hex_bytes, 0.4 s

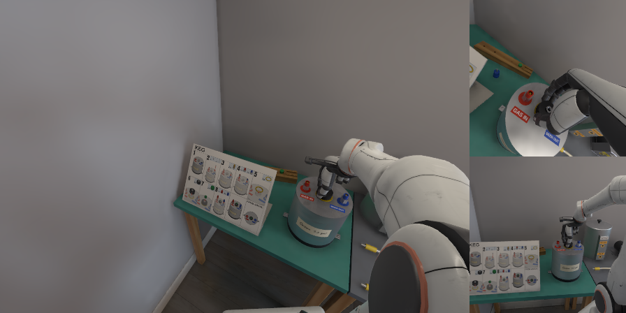R 342 544 495, 0 100 0, 38 0 92, 40, tips 33 35 176, 34 93 177, 8 99 178, -14 61 79, -31 59 72. Base. Camera 787, 0 61 79, 100 0 0

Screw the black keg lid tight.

7FE8098037FA7F798ECEA7DB8097F580681380B800800800800800800800800800800800800
